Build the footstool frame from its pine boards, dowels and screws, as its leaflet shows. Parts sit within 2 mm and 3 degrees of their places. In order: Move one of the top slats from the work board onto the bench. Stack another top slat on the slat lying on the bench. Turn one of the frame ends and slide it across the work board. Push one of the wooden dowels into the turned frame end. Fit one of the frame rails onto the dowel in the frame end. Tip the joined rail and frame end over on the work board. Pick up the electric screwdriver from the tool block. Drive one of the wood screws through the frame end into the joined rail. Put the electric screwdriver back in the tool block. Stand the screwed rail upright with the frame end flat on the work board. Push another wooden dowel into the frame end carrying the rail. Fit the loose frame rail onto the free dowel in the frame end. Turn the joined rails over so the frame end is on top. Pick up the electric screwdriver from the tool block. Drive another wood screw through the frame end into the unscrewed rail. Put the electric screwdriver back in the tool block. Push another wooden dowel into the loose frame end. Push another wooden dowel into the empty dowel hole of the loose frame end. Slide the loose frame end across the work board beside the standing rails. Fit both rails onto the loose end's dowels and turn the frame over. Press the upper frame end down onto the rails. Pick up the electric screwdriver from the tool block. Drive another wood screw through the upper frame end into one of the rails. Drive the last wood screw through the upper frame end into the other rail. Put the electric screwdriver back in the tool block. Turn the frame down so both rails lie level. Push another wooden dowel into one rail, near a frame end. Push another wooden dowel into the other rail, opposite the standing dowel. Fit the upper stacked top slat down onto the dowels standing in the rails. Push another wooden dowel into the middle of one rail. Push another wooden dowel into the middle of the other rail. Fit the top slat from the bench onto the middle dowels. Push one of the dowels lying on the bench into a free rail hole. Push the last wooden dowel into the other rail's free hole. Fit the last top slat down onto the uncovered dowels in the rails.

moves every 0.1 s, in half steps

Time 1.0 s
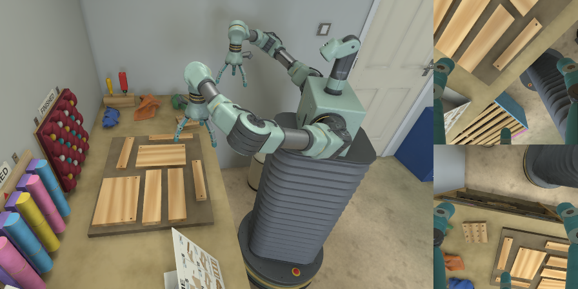C539 R529639557500600500485500401142t500418647i571541647m429541647e579603601 L492645440500600500514500599142t500582647i571459647m429459647e531598382

R502498499 L503498498
R506498498500506500500
R510498497500514497500
R524496494501526494500
R538496493499538493500
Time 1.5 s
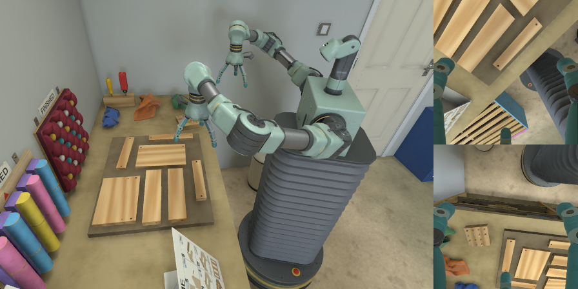C539 R531639557502600500476501403142t500418647i571541647m429541647e579603601 L492645440500600500514500599142t500582647i571459647m429459647e531598382

R554498491500552490500
R568498490500562487500
R574498488503566485500e517506512
R577496488505568486500e519504511
R571498488505564486500e516508511
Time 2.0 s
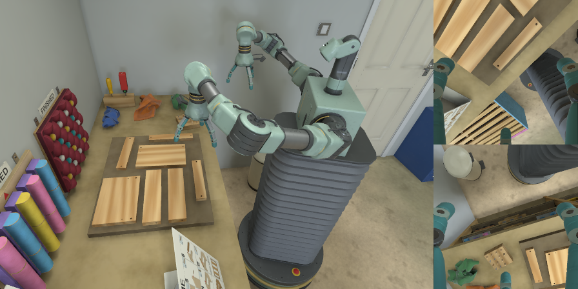C539 R546639555511599499434506425142t500418647i571541647m429541647e583605604 L493645440500600500514500599142t500582647i571459647m429459647e531598382

R563498489505558486500 L502498499
R545498493504546489500
R529498495504534492500
R515498496504520495500
hold
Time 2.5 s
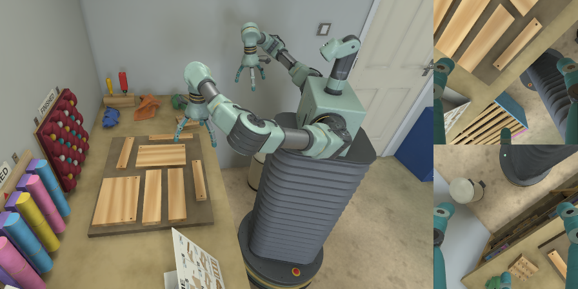C539 R554639554517599497416513447142t500418647i571541647m429541647e585607606 L492645440500600500514500599142t500582647i571459647m429459647e531598382

hold
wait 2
R503496498
R505494496
hold
R505496496
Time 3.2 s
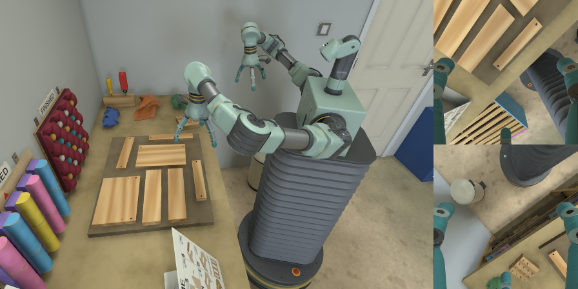C539 R554639553517598498416513447142t500418647i571541647m429541647e585607605 L492645440500600500514500599142t500582647i571459647m429459647e531598382

hold
hold
hold
B503498503
B510492511
B521485522
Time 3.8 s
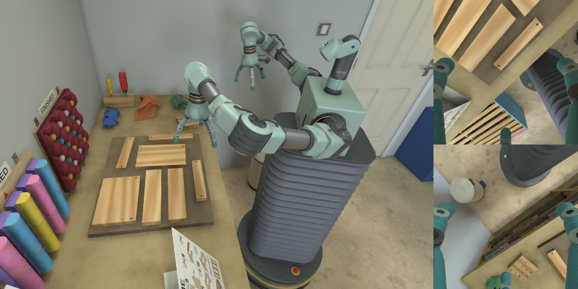C539 R552638553517599498417513446142t500418647i571541647m429541647e582607606 L492644439500600500513500599142t500582647i571459647m429459647e530598382

B533477533
B542472541
B548467548
B552465552
B553465553
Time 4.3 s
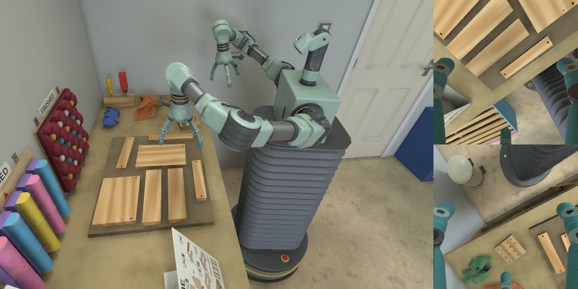C539 R518639559518598501426514434142t500418647i571541647m429541647e544607614 L476645437500600500497500600142t500582647i571459647m429459647e525598386

B551467550
B545470545
B538474539
B528480530
B518488518
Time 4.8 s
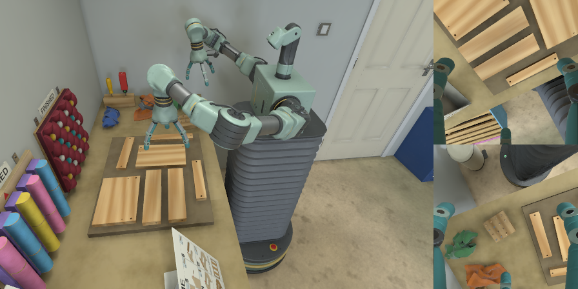C539 R489639558518598503436514424142t500418647i571541647m429541647e505607617 L464645432500600500484500599142t500582647i571459647m429459647e520598387

hold
hold
hold
hold
hold
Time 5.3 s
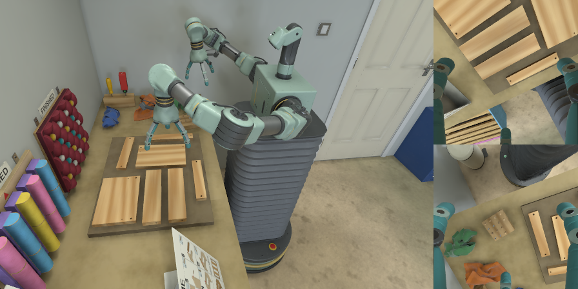C539 R490638558517599503436513424142t500418647i571541647m429541647e502607617 L466644431500600500483500599142t500582647i571459647m429459647e519598388

hold
hold
hold
hold
R498504491498492501500t500502500i499499500m501499500 L506496498
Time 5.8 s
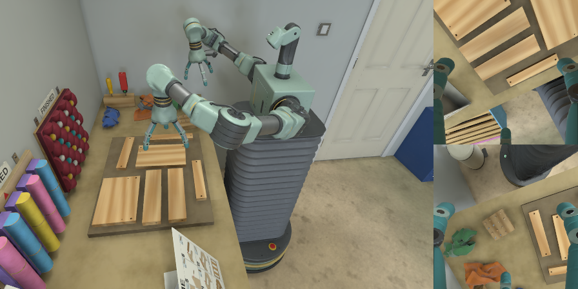C539 R489639558517598503436513424142t500418647i571541647m429541647e501607617 L465645431500600500483500599142t500582647i571459647m429459647e519598388

R485516481497482502500t500510500i492495500m508495500
R462538464494468505500t500512500i490494500m510494500
R445556449493460508500t500511500i491495500m509495500
R430574436492454509500t500507499i491495499m509495499
R424584428492452509500t500506500i491495500m509495500
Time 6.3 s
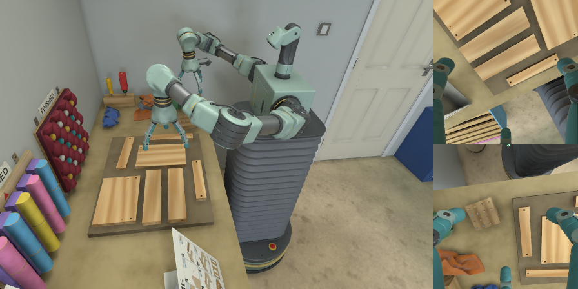C539 R478650549512599503458507409117t500433647i557533647m443533647e495611611 L464645431500600500483500599142t500582647i571459647m429459647e519598388

R422592426493450511500t500505500i491495500m509495500 L504498499
R425598426493452511500t500506500i490494500m510494500
R426602431493454511500t500507500i490494500m510494500
R427606432495456509500t500508500i492495500m508495500
R432610439496456511500t500508500i496498500m504498500
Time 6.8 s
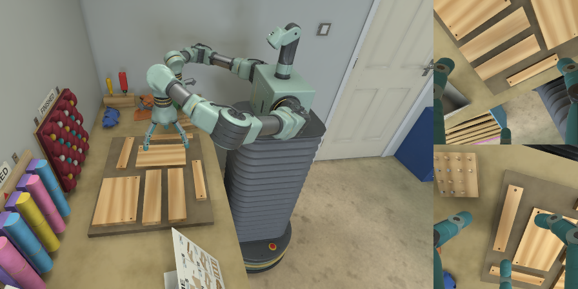C539 R461672533506600501493501400090t500443647i544525647m456525647e485623598 L464645431500600500483500599142t500582647i571459647m429459647e519598388

R439614444497458510500t500508500i497499500m503499500
R454612457497464510500t500499500i495497499m505497499
R468604469498472507500t500513499i477487495m523487495
R485584484498482507500t500503500i501500500m499500500
R495560494t500503500i505503501m495503501
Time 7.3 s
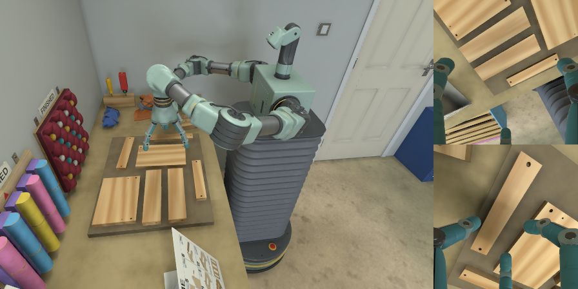C539 R452695525500600500516500401067t500453647i534519646m466519646e480636589 L464645431500600500483500599142t500582647i571459647m429459647e519598388

R500532500
hold
R501500502500500500500
hold
hold
R503512500
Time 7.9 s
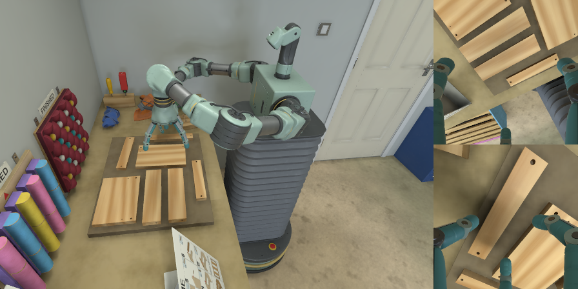C539 R452699525500600500517500401081t500451647i542524647m458524647e481638589 L464645431500600500483500599142t500582647i571459647m429459647e519598388

R501528502
R502552503
R501564504
R501564502
R501552502
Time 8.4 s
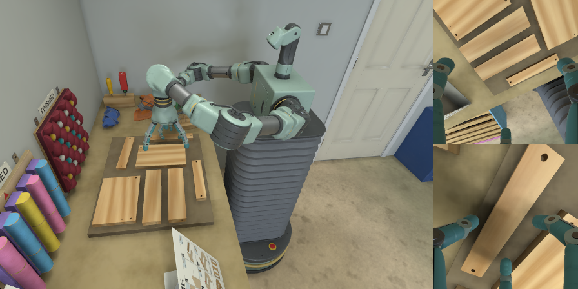C539 R451711525500600500517500401081t500451647i542524647m458524647e482645589 L464645431500600500483500599142t500582647i571459647m429459647e519598388

R503536500
R503528500
hold
R503506500
hold
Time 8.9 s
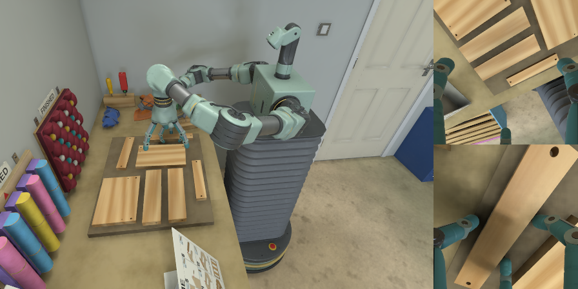C539 R451716525500600500517500401081t500451647i542524647m458524647e482649588 L465645431500600500483500599142t500582647i571459647m429459647e519598388

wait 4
R501496502
hold
hold
Rt500508500i493496500m507496500
Rt500512500i490494500m510494500
Rt500512500i490494500m510494500
Rt500506499i493496499m507496499
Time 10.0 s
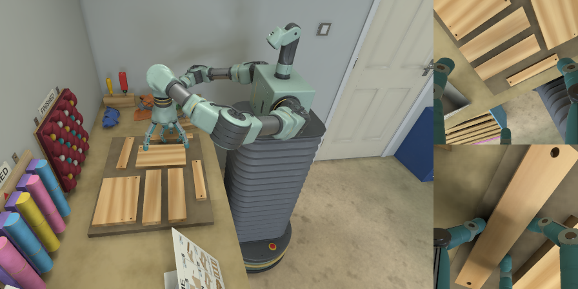C539 R451715525500600500517500401062t500461647i534520647m466520647e483649588 L464645431500600500483500599142t500582647i571459647m429459647e519598388

Rt500513497i483490495m517490495
Rt500521493i475485490m525485490
Rt500523492i476484489m524484489
Rt500522493i487486494m513486494
Rt500517496i496491498m504491498
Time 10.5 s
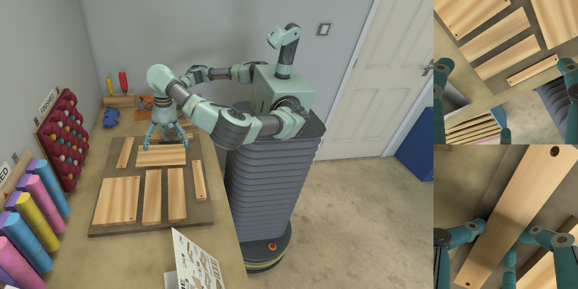C539 R451716525500600500517500401041t500462647i516517642m484517642e483649588 L464645431500600500483500599142t500582647i571459647m429459647e519598388

Rt500514497i502494501m498494501
Rt500511498i505495501m495495501
Rt500509498i506496501m494496501
Rt500514497i500493499m500493499
R502498499t500521494i490487494m510487494
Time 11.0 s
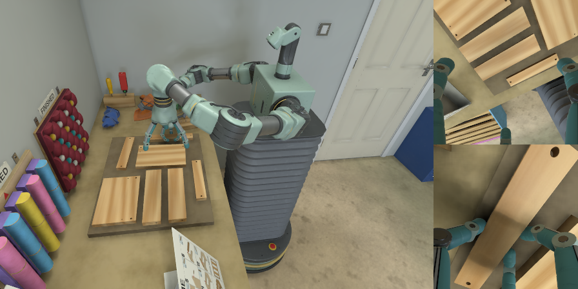C539 R451715525500600500517500401044t500462647i519518644m481518644e483649588 L465645431500600500483500599142t500582647i571459647m429459647e519598388

R502500499503500500500t500525492i483484490m517484490
Rt500525491m516485490
R503500498506500501500t500528490m514484491
Ri490485493m510485493
R503500498
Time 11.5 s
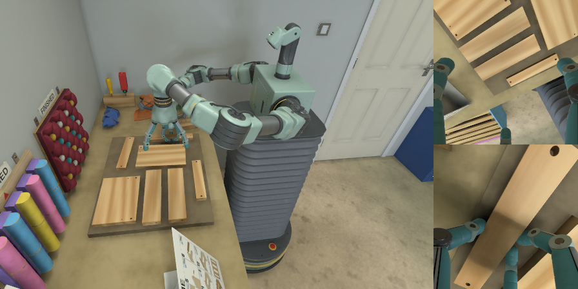C539 R451716525500600503517503401037t500462647i512517642m488517642e482648586 L464645431500600500483500599142t500582647i571459647m429459647e519598388

R502500499503500500500
hold
hold
R503498500
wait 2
R503484500
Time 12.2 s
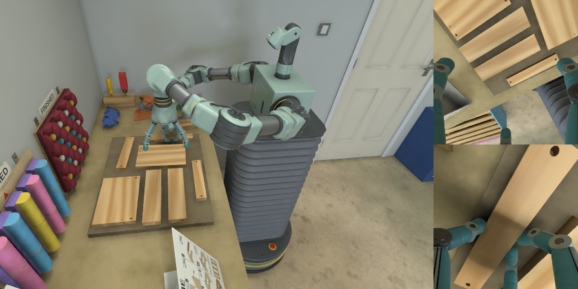C539 R451716525500600504517505402037t500462647i512517642m488517642e481648586 L464645431500600500483500599142t500582647i571459647m429459647e519598388

R503468500
R500452500
R500448503
R492446509
R478448520
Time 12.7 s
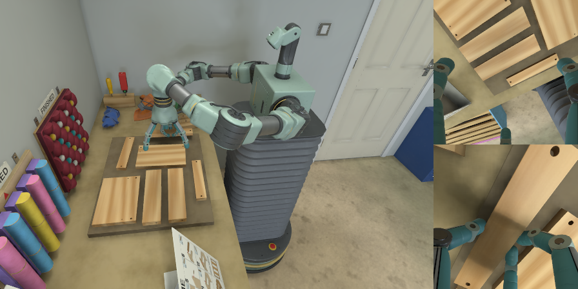C539 R451708525499600504517504402037t500462647i512517642m488517642e481643587 L465645431500600500483500599142t500582647i571459647m429459647e519598388

R451458538
R428472554
R406490571
R394508579
R394528579
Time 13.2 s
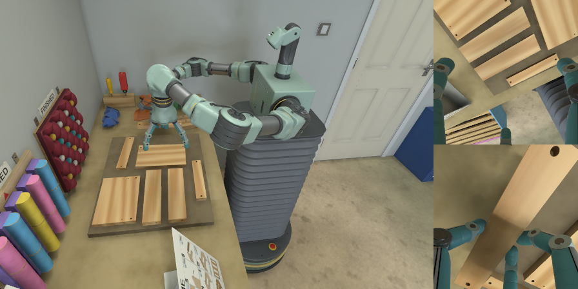C539 R432704539500600504517504401037t500462647i512517642m488517642e481638588 L464645431500600500483500599142t500582647i571459647m429459647e519598388

R404542572
R428554554
R454558536
R479556516
R495550506
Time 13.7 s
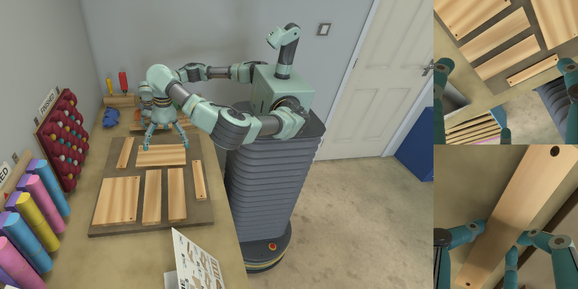C539 R419716548500600504517504401037t500462647i512517642m488517642e479643582 L464645431500600500483500599142t500582647i571459647m429459647e519598388

R501544502
R504538499
R503522500
hold
R503498500
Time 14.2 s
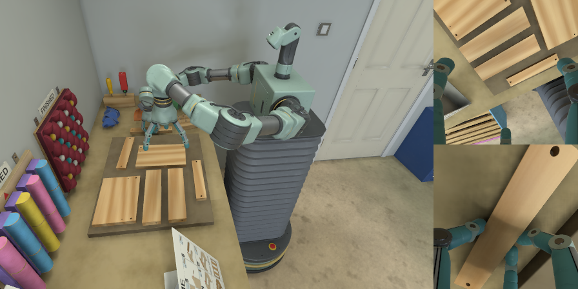C539 R419722548500600504517504401037t500462647i512517642m488517642e479648580 L465645431500600500483500599142t500582647i571459647m429459647e519598388

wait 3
Rt500521494i493488495m507488495
Rt500507499i497496499m503496499
Rt500499500i501500500m499500500
Rt500498500i502501500m498501500
Rt500497500i503501500m497501500
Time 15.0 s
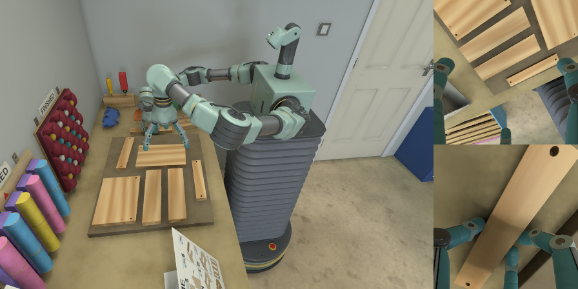C539 R419722548500600504517504401041t500459647i513518642m487518642e479648580 L465645431500600500483500599142t500582647i571459647m429459647e519598388

Rt500497499i504502500m496502500
Rt500488499i522508503m479508503
Rt500487500i525507504m475507504
Rt500493500i522505504m478505504
Rt500501500i513501502m487501502
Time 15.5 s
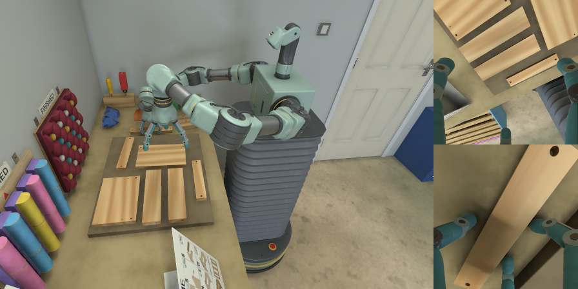C539 R419722549500600504517504401079t500448647i538525646m463525646e479648580 L464645431500600500483500599142t500582647i571459647m429459647e519598388

Rm494500501
Rm496500500
Ri502500500m496500500
hold
R503496500m499500500
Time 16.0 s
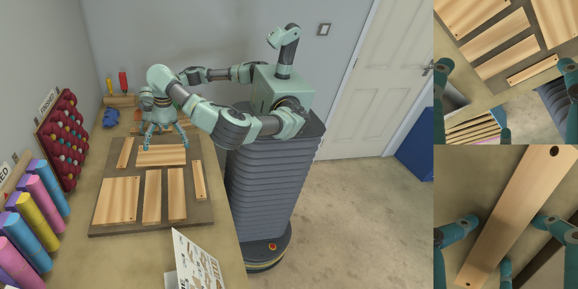C539 R419722549500600504517504401082t500451646i542525647m457525646e479648580 L464645431500600500483500599142t500582647i571459647m429459647e519598388

R504484499m499500500
R503470498
R503454498m500500501
R503448498
R504444499m501500500
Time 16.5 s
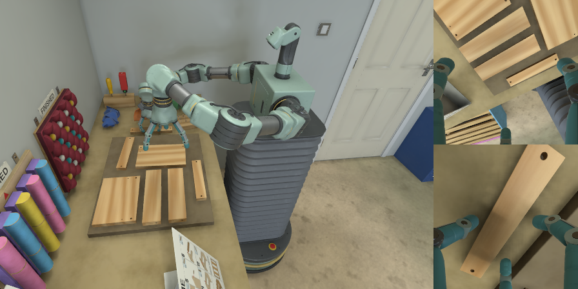C539 R419715548499600504517504401082t500451646i542525647m457525647e479644582 L464645431500600500483500599142t500582647i571459647m429459647e519598388

R503444498
R503448498
R503458498
R504472499
R503486500
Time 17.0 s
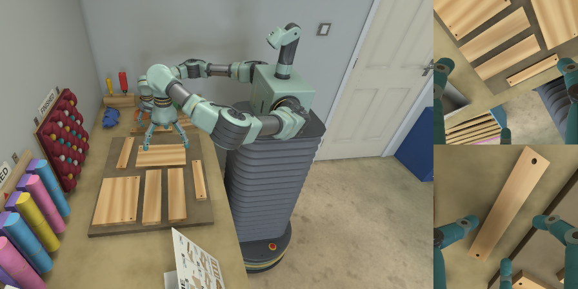C539 R419706548499600504517504401081t500451646i542525647m458524647e479638583 L464645431500600500483500599142t500582647i571459647m429459647e519598388

hold
hold
hold
R513494490500490500500
R523490477500480500500
R545480450499466498500
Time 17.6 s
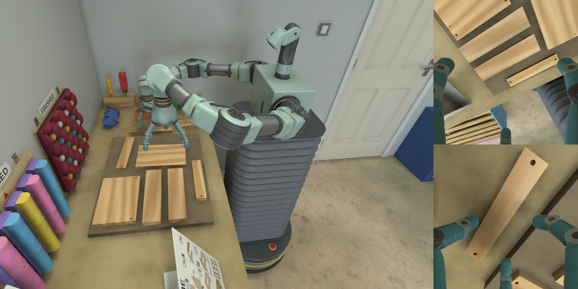C539 R420706546499600504522504402081t500451646i542525647m458524647e479638584 L464645431500600500483500599142t500582647i571459647m429459647e519598388

R562472427499458498500
R582466403499450498500
R592466393500448497500
R597464387500448497500
R596466385499450496500
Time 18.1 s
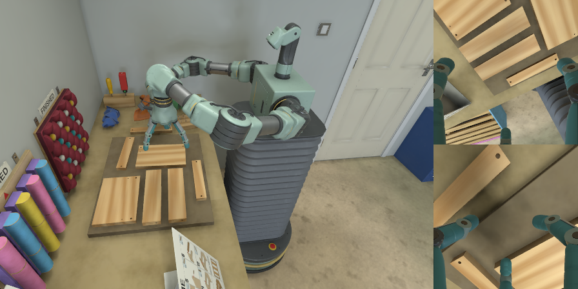C539 R436699526499600504554504416081t500451646i542525647m458524647e478634582 L465645431500600500483500599142t500582647i571459647m429459647e519598388

R597466384498452497500
R597468387498452497500
R599468386499452498500
R599470386499452498500
R597472384499452498500
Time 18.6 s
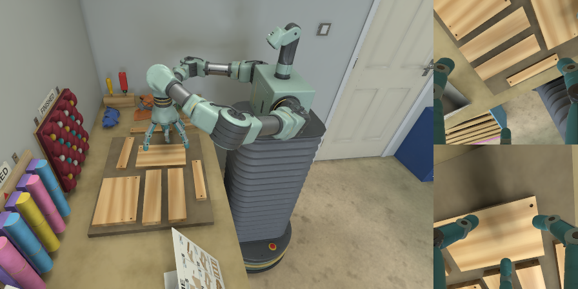C539 R458693501499600503581502442081t500451646i542525647m458524647e474630567 L464645431500600500483500599142t500582647i571459647m429459647e519598388

R597476384498452497500
R599478386498452497500
R599482386499452498500
R599486386497450500500
R599492386497450500500
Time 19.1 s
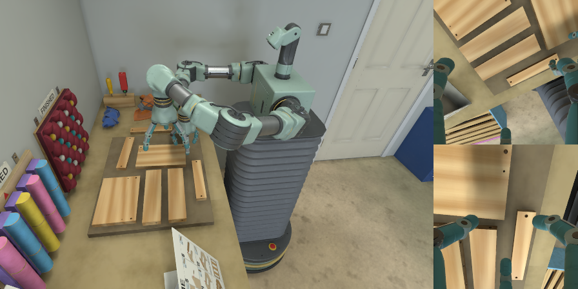C539 R477689477500600502596501472081t500451646i542525647m458524647e474627543 L465645431500600500483500599142t500582647i571459647m429459647e519598388

R593502392497448500500
R587514400499450498500
R568528422499456498500
R550538446499464498500
R526544472497476500500
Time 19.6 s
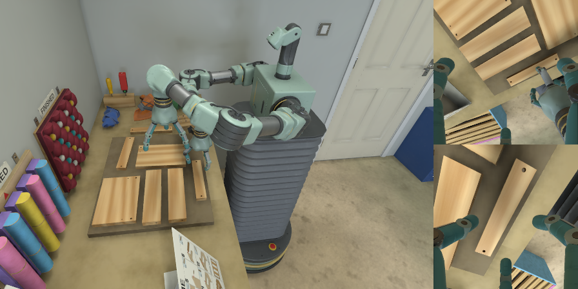C539 R496693454500600501599500511081t500451646i542525647m458524647e479629521 L465645431500600500483500599142t500582647i571459647m429459647e519598388

R513542490
R503528500497496500500
hold
hold
hold
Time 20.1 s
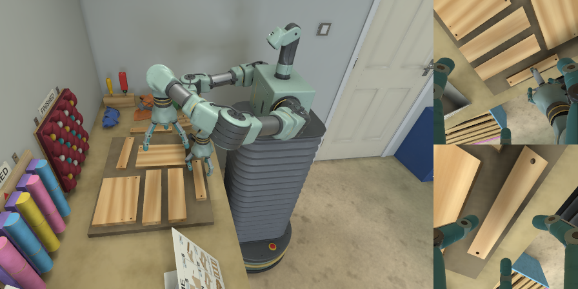C539 R497699452500600500599500517081t500451646i542525647m458524647e480633520 L464645431500600500483500599142t500582647i571459647m429459647e519598388

hold
hold
hold
R501498504
hold
hold
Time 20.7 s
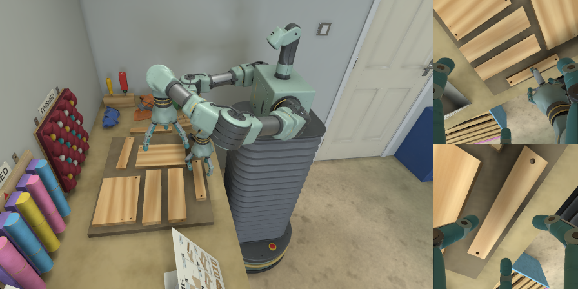C539 R497699453500600500599500517081t500451646i542525647m458524647e480633520 L465645431500600500483500599142t500582647i571459647m429459647e519598388

hold
R502512503
R501530502
R501552502e506546495
R501564502
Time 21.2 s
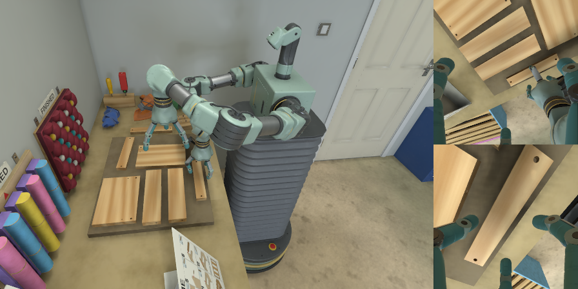C539 R497705452500600500599500517081t500451646i542525647m458524647e480636520 L465645431500600500483500599142t500582647i571459647m429459647e519598388

R503562500
R501552502
R501536502
R502526503
R501514502
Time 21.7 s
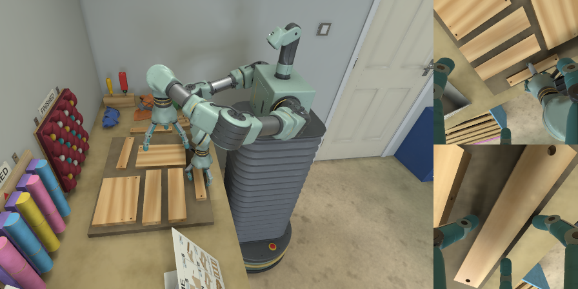C539 R497715452500600500599500517081t500451646i542525647m458524647e481644520 L465645431500600500483500599142t500582647i571459647m429459647e519598388

R502506503
hold
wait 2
Rt500508500i493496500m507496500
Rt500512500i490494500m510494500
Rt500512500i490494500m510494500
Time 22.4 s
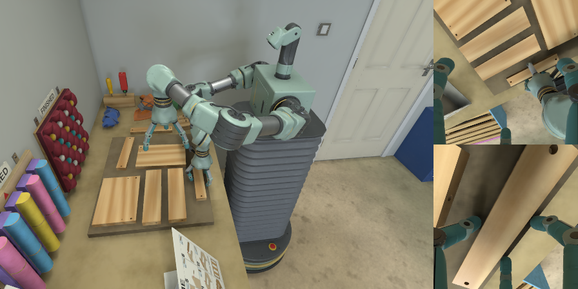C539 R497716452500600500599500517070t500457647i537522647m463522647e482645520 L465645431500600500483500599142t500582647i571459647m429459647e519598388

Rt500505499i493496499m507496499
Rt500509497i487492496m513492496
Rt500517494i478487491m522487491
Rt500520494i479486491m521486491
Rt500526492i482485492m518485492
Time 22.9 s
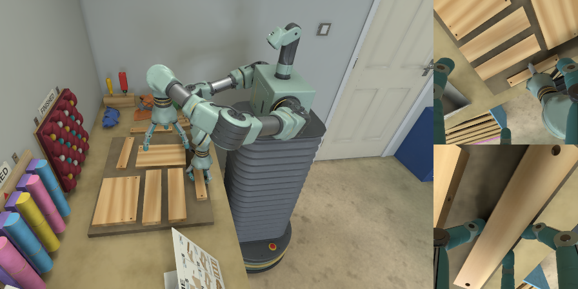C539 R497716452500600500599500517044t500461646i520517643m480517643e482645520 L465645431500600500483500599142t500582647i571459647m429459647e519598388

Rt500523494i494487497m506486497
Rt500517496i497491499m503491499
Rt500513497i501494500m499494500
Rt500510498i504495501m496496501
Rt500515496i498492498m502492498
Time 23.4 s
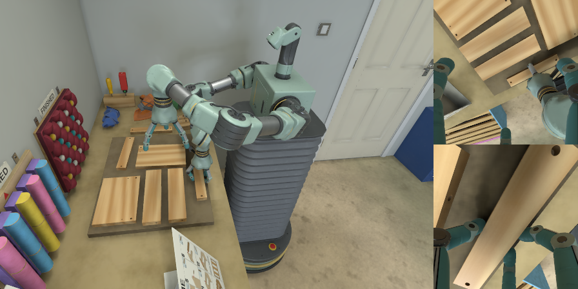C539 R497716452500600500599500517043t500461646i518517643m482517643e482645520 L465645431500600500483500599142t500582647i571459647m429459647e519598388

R501498502500500503500t500523493i489487493m511487493
Rt500525492i486485491m514485491
R504498502498500504500t500527491i485485491m515485491
R505498504498500504500i488485492m512485492
R505500504i491485493m510485493
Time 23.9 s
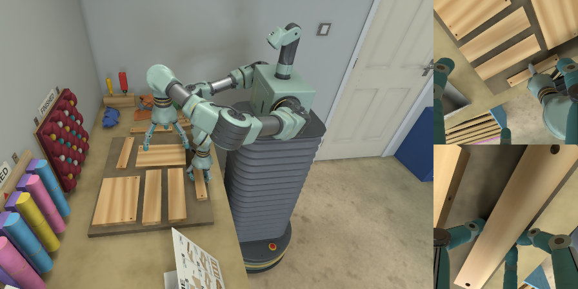C539 R497716452498600500599502517036t500462646i511516641m488516641e482645520 L465645431500600500483500599142t500582647i571459647m429459647e519598388

R504500502501500504500
hold
R502498503500500503500
R502498503
hold
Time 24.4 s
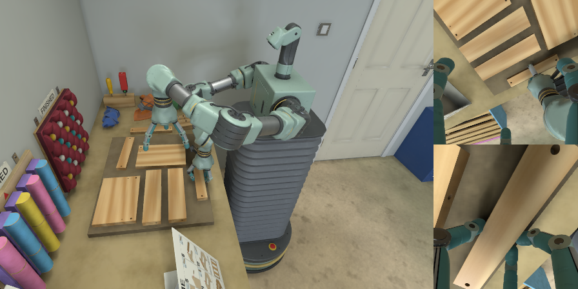C539 R498716452496600499598504517036t500462646i511516641m489516641e482645519 L465645431500600500483500599142t500582647i571459647m429459647e519598388

hold
R501484502
R501468502
R501450502
R499444506500504500500
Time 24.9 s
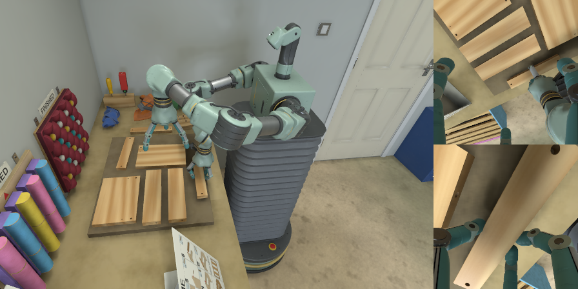C539 R498711452496600499599504517036t500462646i511516641m489516641e481642519 L464645431500600500483500599142t500582647i571459647m429459647e519598388

R491438517500512500500
R477436533500524500500
R455436560499536498500
R434442584499544498500
R417452602499548498500
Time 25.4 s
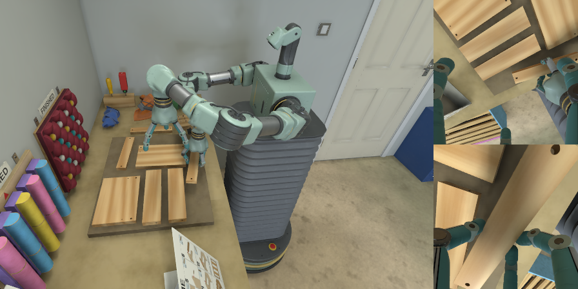C539 R489698463496600500600503494036t500462646i511516641m489516641e477634529 L465645431500600500483500599142t500582647i571459647m429459647e519598388

R410460613502550499500
R408470617502550499500
R408476617502550499500
R406484616500548500500
R406488616500548500500
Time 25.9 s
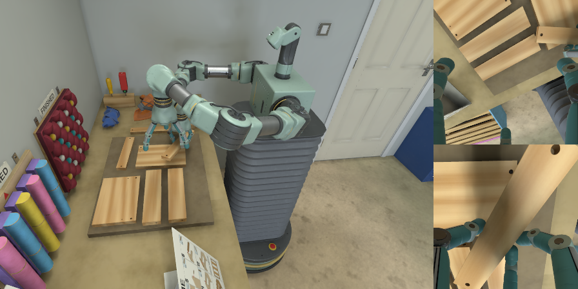C539 R470693486498600501592503461036t500462646i511516641m489516641e473630555 L465645431500600500483500599142t500582647i571459647m429459647e519598388

R405494619501548502500
R408498620501548502500
R405502619501548502500
R407506618500548500500
R406510616500548500500
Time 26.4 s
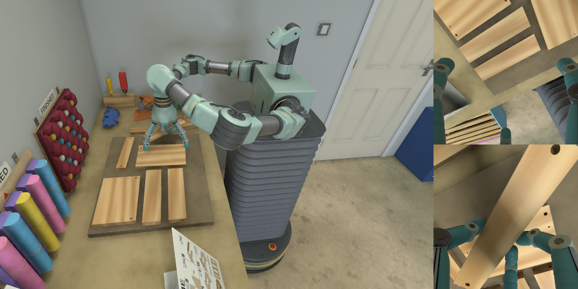C539 R447694514498600502569502427036t500462646i511516641m489516641e476630576 L465645431500600500483500599142t500582647i571459647m429459647e519598388

R408516617501548502500
R407522615501548502500
R409528614503550500500
R414538607503550500500
R422548598502548503500
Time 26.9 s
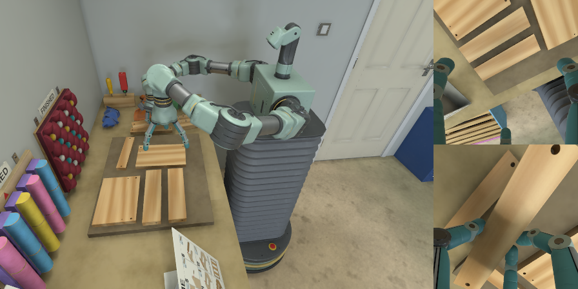C539 R426700539500600503537503407036t500462646i511516641m489516641e479633584 L464645431500600500483500599142t500582647i571459647m429459647e519598388

R442556575502542503500
R461558551502534503500
R481556525501522502500
R493552511
R501546502
